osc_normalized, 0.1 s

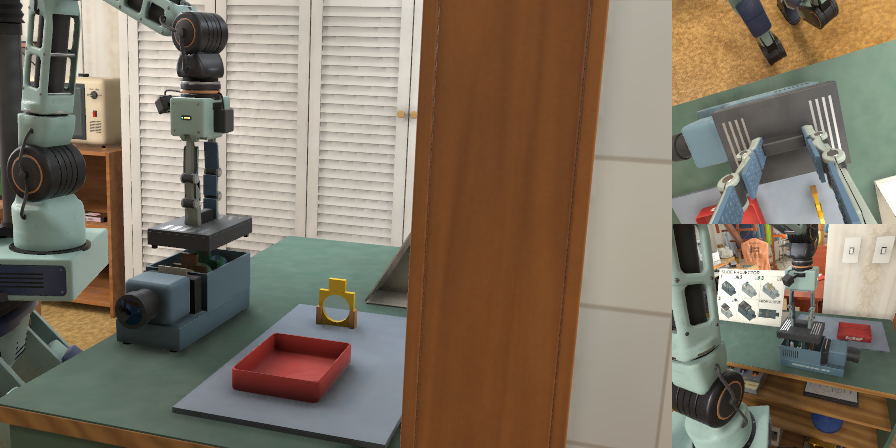R 350 -224 183, 1 0 -100, 36 93 1, 49. Camera 514 -1510 436, 4 98 -21, 100 -4 3

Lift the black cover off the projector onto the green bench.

[0.050, 0.108, 0.031, 0.000, 0.000, 0.000, 0.42]
